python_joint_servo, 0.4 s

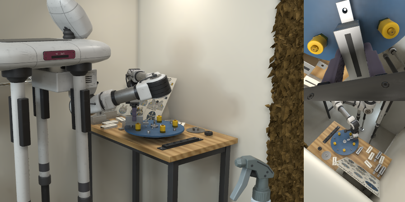R joints 66 106 -77 134 -69 88 -69, 569 23 94, 0 0 -100, -67 -74 0, 33. Torso joints 590. Base. Camera -824 -1472 595, 70 69 -20, 70 -71 1
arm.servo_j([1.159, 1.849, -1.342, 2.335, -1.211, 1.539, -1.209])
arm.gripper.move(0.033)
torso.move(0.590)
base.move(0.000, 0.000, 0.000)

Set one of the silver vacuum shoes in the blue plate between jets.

arm.servo_j([1.156, 1.839, -1.366, 2.342, -1.235, 1.527, -1.205])
arm.gripper.move(0.024)
